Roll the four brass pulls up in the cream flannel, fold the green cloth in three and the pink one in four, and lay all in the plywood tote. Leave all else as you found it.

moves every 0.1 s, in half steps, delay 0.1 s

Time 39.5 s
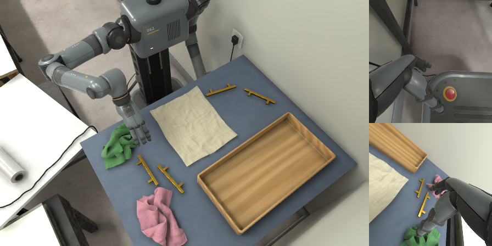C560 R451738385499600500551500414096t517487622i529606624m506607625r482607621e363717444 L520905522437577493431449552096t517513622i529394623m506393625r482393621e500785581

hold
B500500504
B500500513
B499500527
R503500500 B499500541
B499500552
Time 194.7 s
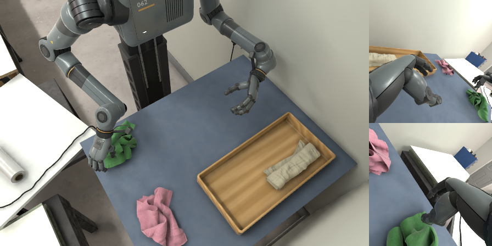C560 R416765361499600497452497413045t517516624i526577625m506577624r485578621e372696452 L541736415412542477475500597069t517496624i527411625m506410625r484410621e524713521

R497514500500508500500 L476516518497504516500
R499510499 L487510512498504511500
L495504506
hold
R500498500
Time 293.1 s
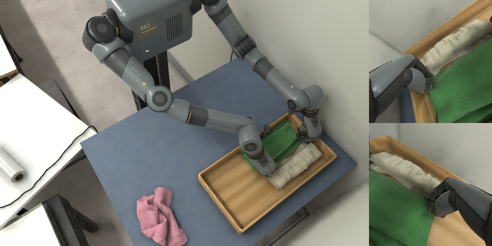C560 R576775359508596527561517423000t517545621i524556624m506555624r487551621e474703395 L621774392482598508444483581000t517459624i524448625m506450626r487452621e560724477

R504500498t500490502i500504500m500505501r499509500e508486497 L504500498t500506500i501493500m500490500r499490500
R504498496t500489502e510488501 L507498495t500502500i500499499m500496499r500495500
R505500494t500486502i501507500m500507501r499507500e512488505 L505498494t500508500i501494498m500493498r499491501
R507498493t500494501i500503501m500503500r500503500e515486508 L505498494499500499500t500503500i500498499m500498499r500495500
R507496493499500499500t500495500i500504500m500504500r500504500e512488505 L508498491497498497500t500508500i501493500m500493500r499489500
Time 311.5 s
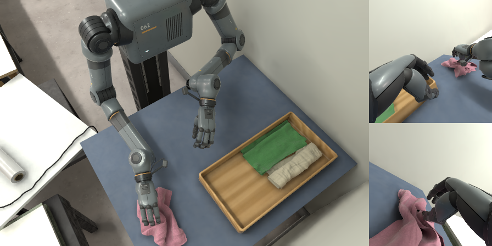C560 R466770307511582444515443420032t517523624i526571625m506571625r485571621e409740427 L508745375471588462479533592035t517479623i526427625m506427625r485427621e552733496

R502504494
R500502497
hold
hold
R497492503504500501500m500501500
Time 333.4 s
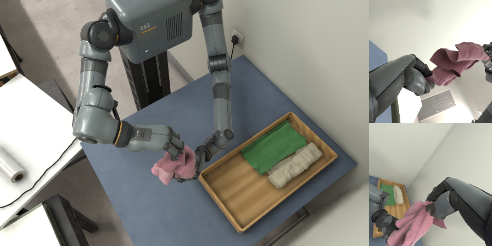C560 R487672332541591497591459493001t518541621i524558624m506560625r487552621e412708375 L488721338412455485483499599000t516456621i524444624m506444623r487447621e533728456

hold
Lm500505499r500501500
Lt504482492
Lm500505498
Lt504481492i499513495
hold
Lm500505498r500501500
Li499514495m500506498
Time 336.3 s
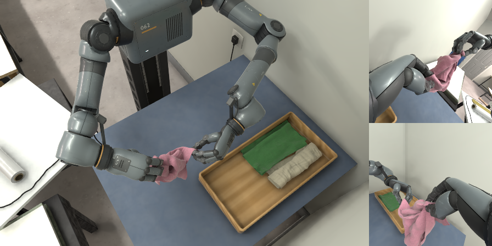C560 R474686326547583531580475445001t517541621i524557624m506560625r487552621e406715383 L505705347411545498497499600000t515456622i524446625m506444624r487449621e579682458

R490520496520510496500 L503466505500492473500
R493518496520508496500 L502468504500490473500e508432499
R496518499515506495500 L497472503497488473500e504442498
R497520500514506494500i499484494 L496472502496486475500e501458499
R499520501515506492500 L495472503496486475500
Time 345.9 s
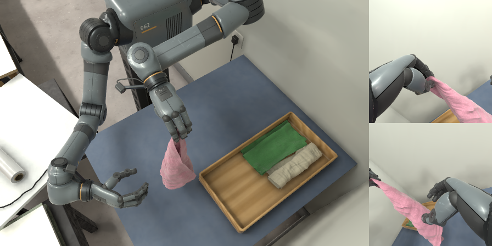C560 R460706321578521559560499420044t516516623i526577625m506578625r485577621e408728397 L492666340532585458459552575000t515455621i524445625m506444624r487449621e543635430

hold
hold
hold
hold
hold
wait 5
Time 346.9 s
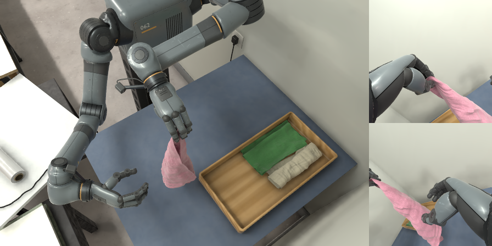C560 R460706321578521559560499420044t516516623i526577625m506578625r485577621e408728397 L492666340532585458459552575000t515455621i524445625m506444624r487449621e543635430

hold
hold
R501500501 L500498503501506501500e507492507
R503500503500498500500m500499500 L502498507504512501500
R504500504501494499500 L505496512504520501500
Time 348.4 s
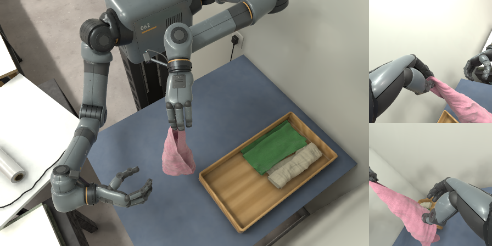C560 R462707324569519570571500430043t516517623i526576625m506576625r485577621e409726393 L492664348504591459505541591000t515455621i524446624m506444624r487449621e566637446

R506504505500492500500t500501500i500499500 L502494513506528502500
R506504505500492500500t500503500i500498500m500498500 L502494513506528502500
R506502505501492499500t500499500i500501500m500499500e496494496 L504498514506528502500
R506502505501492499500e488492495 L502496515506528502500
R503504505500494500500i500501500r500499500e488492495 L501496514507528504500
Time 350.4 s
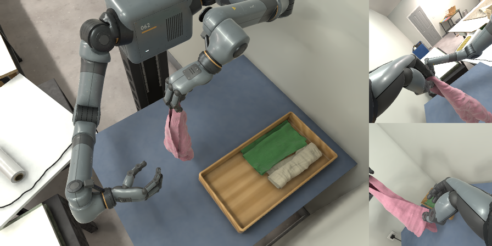C560 R467712332546515587588500453036t517521624i526573625m506573625r485573621e405719387 L491661365480597489588523541000t514455621i524447624m506444624r487449621e571646447

R508504509500492500500t500501500 L499498513504528496500
R508506509501494501500m500499500 L499498513504526496500e483500483
R505504510501494501500e494494498 L498498511501522496500e485496487
R502504507501496499500e488490495 L496496510501518496500
R502502504501496499500e490492496 L496498507503512497500
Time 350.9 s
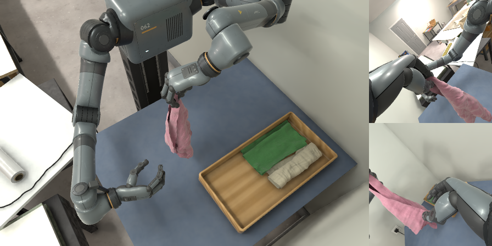C560 R469713335540514590591501459034t517522624i526572625m506572624r485572621e404718386 L491660368482598496596518519000t514455621i524447624m506443624r487449621e567647442

R500502503500498500500 L500500503501506499500
R501500501
hold
hold
hold
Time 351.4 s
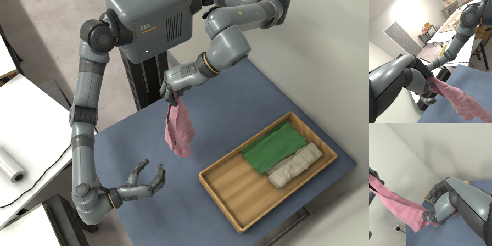C560 R469713335539514591592500460034t517522624i526572625m506572624r485572621e404718386 L491660369483599497597517515000t514455621i524447624m506443624r487449621e566647441

hold
hold
hold
hold
hold
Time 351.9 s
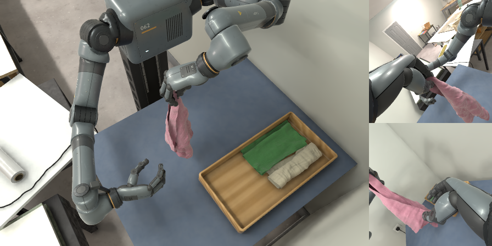C560 R469713335539514591592500460034t517522624i526572625m506572624r485572621e404718386 L490660369483599498597517515000t514455621i524447624m506443624r487449621e566647441

hold
hold
hold
hold
hold
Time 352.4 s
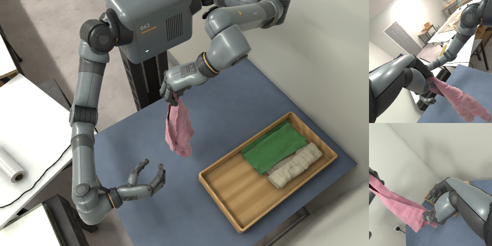C560 R469713335539514591592500460034t517522624i526572625m506572624r485572621e404718386 L490660369483599498597517515000t514455621i524447624m506443624r487449621e566647441

hold
hold
hold
hold
hold
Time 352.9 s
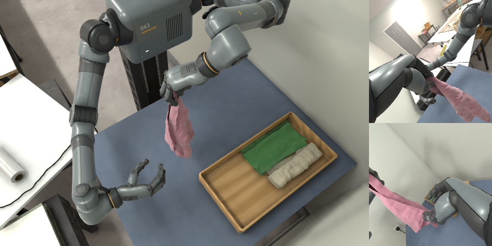C560 R469713335539514591592500460034t517522624i526572625m506572624r485572621e404718386 L490660369483599497597517515000t514455621i524447624m506443624r487449621e566647441

hold
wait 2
Ri500499500
R502504504500498500500 L499498504501506501500
R505510507t500501500i500499500r500499500 L499496510503514503500
R506518511500496500500 L499496513506520502500
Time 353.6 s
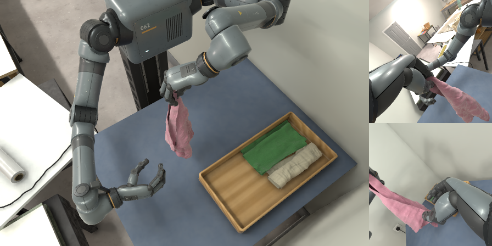C560 R469714336539514591592500461034t517522624i526572625m506572624r485572621e404718386 L490660370482598499598518512000t514455621i524447624m506443624r487449621e565648440

R506524514500492500500 L502498515509524502500
R506526514500492500500m500499500 L500496518510526504500
R508526515500492500500t500501500m500499500e500498500 L500496518510528504500
R508526515500492500500e497498500 L500496518509528505500
R508524515500494500500r500499500e501502501 L498496520507528504500
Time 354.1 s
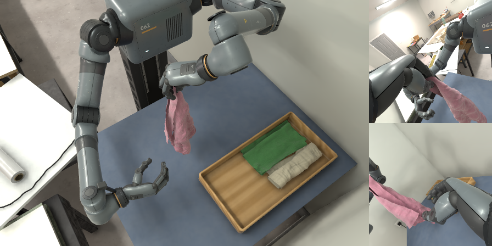C560 R471721340532513594595500467032t517523624i526571625m506571624r485572621e405719386 L490659375480597511597521490000t514455621i524447624m506443624r487449621e560650435

R508524515499494499500i500499500e500498500 L500496518509526502500
R508524515499492499500i500501500e496494496 L500496518509526502500
R506522514499492501500i500499500m500499500e498496496 L498496517509526502500
R506520511e503502500 L498496514509522502500
R505516510500496500500e504502501 L498498511506516502500
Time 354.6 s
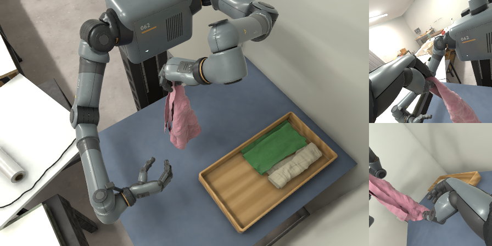C560 R473727343527514595596500473032t517523624i526571625m506571624r485571621e405718386 L490658380481596522592525470000t514455621i524447624m506443624r487449621e555650432

R503512508 L499498510504512501500
R502504504500498500500
R501500501 L500500503
L500500500500500500500
L500500500
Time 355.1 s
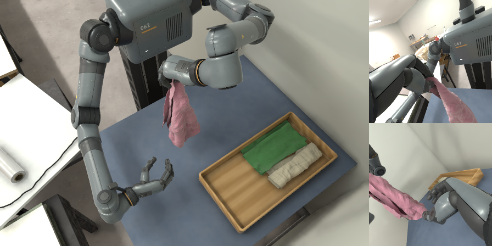C560 R473729345524514596597500475031t517523624i526570625m506570624r485571621e405718386 L490658382482595527588528462000t514455621i524447624m506443624r487449621e552650430

R500500500
hold
hold
hold
hold
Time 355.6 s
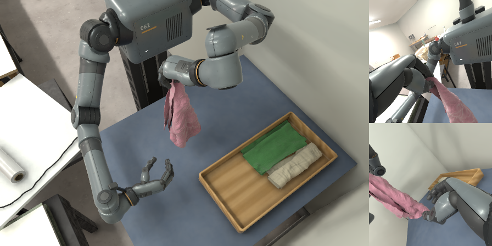C560 R473729345524514596597500475031t517523624i526570625m506570624r485571621e406718386 L490658382482595527588528462000t514455621i524447624m506443624r487449621e552651430

hold
hold
hold
hold
hold
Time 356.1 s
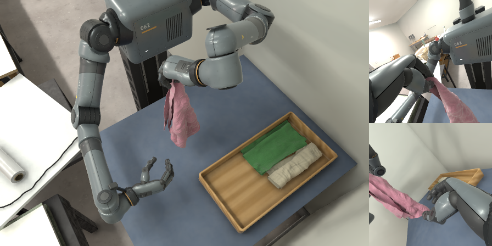C560 R473729345524514596597500475031t517523624i526570625m506570624r485571621e406718386 L490658382482595527588528462000t514455621i524447624m506443624r487449621e552651430

hold
hold
hold
hold
hold
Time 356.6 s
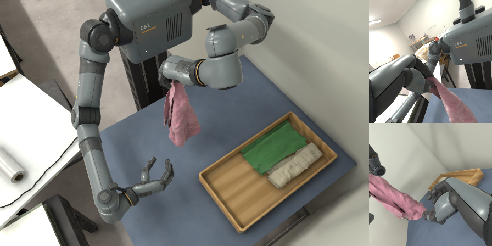C560 R473729345524514596597500475031t517523624i526570625m506570624r485571621e406718386 L490658382482595527588528462000t514455621i524447624m506443624r487449621e552651430

hold
hold
hold
hold
hold
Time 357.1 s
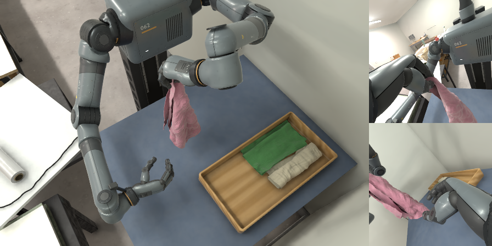C560 R473729345524514596597500475031t517523624i526570625m506570624r485571621e406718386 L490658382482595527588528462000t514455621i524447624m506443624r487449621e552651430

hold
hold
hold
R500498503
R501494508
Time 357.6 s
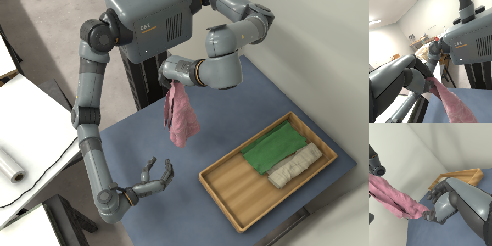C560 R473729345524514596597500475031t517523624i526570625m506570624r485571621e405719386 L490658381482595527588528462000t514455621i524447624m506443624r487449621e552651430

R501486520500502500500
R501478533
R501472541500502500500r500499500
R503468545500502500500t500505499i500498500m500499500
R503468545500502500500t500501500i500499500
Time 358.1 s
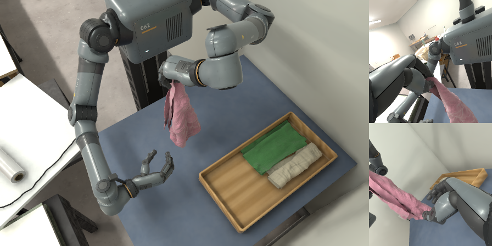C560 R474724353526514596597500474030t517523624i526570625m506570624r485570621e398722393 L490658382482595527588528462000t514455621i524447624m506443624r487449621e552651430

R501472541
R501476535501502499500t500499500
R503482527
R501486520500502500500
hold
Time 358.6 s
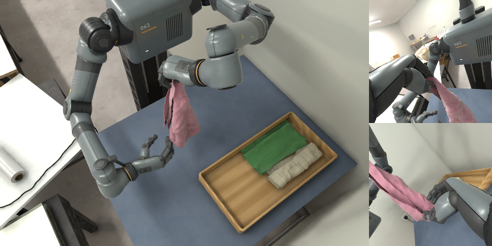C560 R475718362527514595596500472028t517525623i526569625m506569624r485570621e393724399 L490658382482595527588528462000t514455621i524447624m506443624r487449621e552651430

R500498503
hold
hold
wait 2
R500492503r500499500
R500484503501498499500t500504500i500498500m500499500r500498500
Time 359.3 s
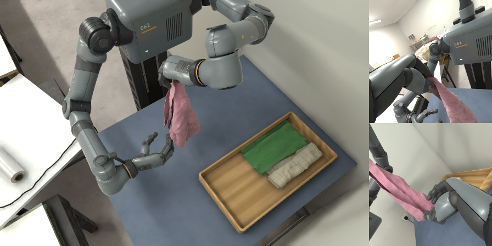C560 R475717363528514595596500472028t517525623i526569625m506569624r485570621e393724400 L490658382482595527588528462000t514455621i524447624m506443624r487449621e552651430

R500476506t500501500i500499500
R501472511503498500500t500504500i500498500
R501470514503496500500t499500500m500498500r500499500
R502470513t500503500i500498500m500499500r500499500
R504472514501496499500t500499500m500498500r500499500
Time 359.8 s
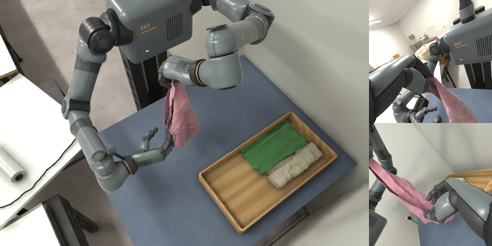C560 R475710366525512596597500474023t517528623i525567625m506568624r486568621e392723399 L490658382482595527588528462000t514455621i524447624m506443624r487449621e552651430

R504474517t500503500i500498500m500499500r500498500
R503476518503498500500t501508498i500496499m500498499
R503478518503498500500t500501500i500499500m500500501
R504478520t500503500i500498500m500498500
R505478521500498500500t499497501i500500501m500499500r500499500
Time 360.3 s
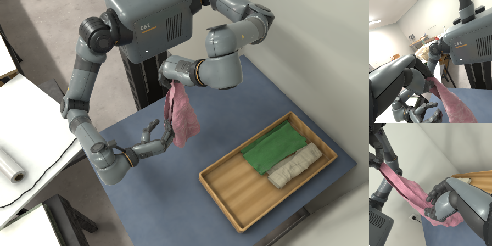C560 R476703370523511597597500476016t517532623i525564624m506566625r486565621e391723400 L490658382482595527588528462000t514455621i524447624m506443624r487449621e552651430

R506480524t500501500i500499500
R506484527t500498500i500501500m500499500
R507492528
R507498528i500501500
R506498527
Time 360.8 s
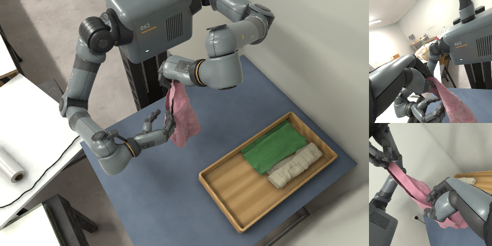C560 R477699377523511597597500477017t517530623i525564625m506564624r486565621e389724402 L490658382482595527588528462000t514455621i524447624m506443624r487449621e552651430

R504498525
R504500520
R504500514
hold
R500502503
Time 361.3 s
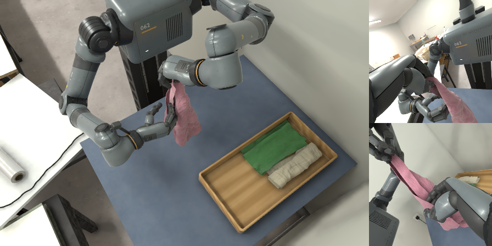C560 R478699382523511597597500477018t517530623i525564625m506564624r486565621e388724405 L490658382482595527588528462000t514455621i524447624m506443624r487449621e552651430

hold
hold
hold
hold
hold
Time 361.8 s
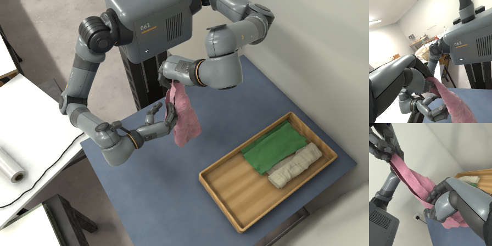C560 R479699383523511597597500477018t517530623i525564625m506564624r486565621e388724405 L490658382482595527588528462000t514455621i524447624m506443624r487449621e552651430

hold
hold
hold
hold
hold
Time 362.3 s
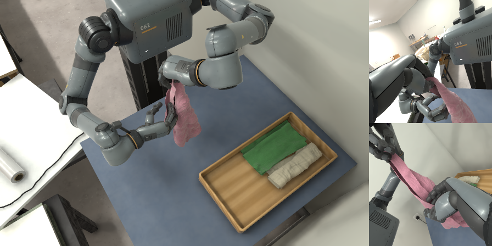C560 R479699383523511597597500477018t517530623i525564625m506564624r486565621e388724405 L490658382482595527588528462000t514455621i524447624m506443624r487449621e552651430

hold
hold
hold
hold
R500504500
R499510501t500499500r500499500
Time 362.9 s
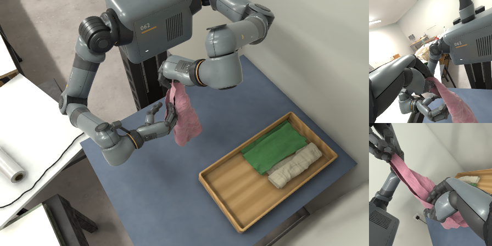C560 R478699383523511597597500477018t517530623i525564625m506564624r486565621e388725405 L490658382482595527588528462000t514455621i524447624m506443624r487449621e552651430

R499516501t500503500i500498500m500499500r501494500
R499520501501500499500t500500501i500499500r500499500
R499522501t500503500i500498500r500496500
R497524500t500499500i500501500r500503500
R499522499i500501500r500502500
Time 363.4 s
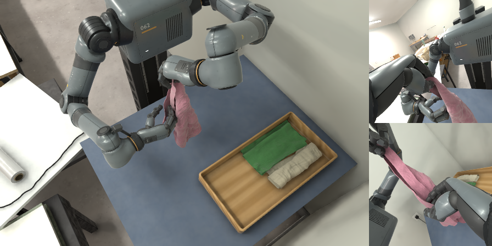C560 R478705383523510597597499477015t517532623i525563625m506563624r486561621e388726407 L490658382482595527588528462000t514455621i524447624m506443624r487449621e552651430

R499522499
R497522497
R498524496r500499500
R500522497i500499500r500500501
R500522497r500500501
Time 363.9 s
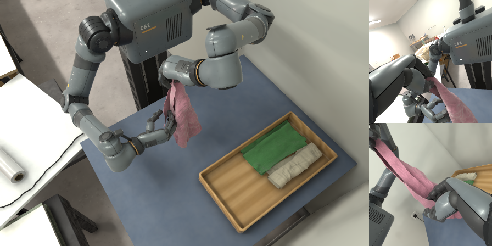C560 R477711382523510597597499477017t517530623i525564625m506563624r486563621e388727409 L490658382482595527588528462000t514455621i524447624m506443624r487449621e552651430

R497522497r500501500
R499522499r500500499
R500520497
R500518497
R500514500
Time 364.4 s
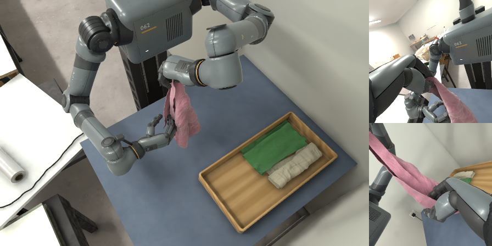C560 R477717381523510597597500477016t517530623i525563625m506563624r486563621e389727410 L490658382482595527588528462000t514455621i524447624m506443624r487449621e552651430

R500510500
hold
hold
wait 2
R501500499
R501502496
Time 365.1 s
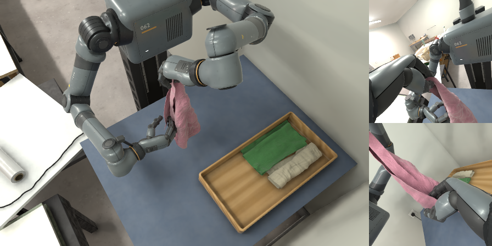C560 R477718381523510597597500477016t517530623i525563625m506563624r486563621e389728410 L490658382482595527588528462000t514455621i524447624m506443624r487449621e552651430

R502502494
R501502496
R500500497
hold
hold
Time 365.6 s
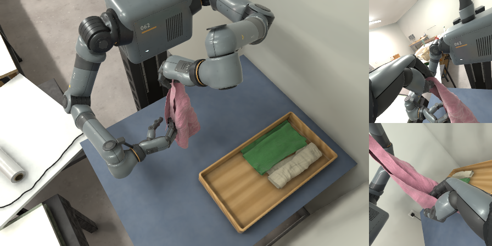C560 R477719380523510597597500477016t517530623i525563625m506563624r486563621e390728409 L490658382482595527588528462000t514455621i524447624m506443624r487449621e552651430

hold
Ri500499500m500499500
Rt500501500m500499500r500495500
Rt501508498i500496499m500498499
Rt500502500i500499500m500499500r500499500
Rt500505499i500497499m500499500r500497500
Rt499496501i500502501m500501501r500500501
Rt500501500i500499500m500499500r500498500
Rt500497501i500502501m500500501r500501500
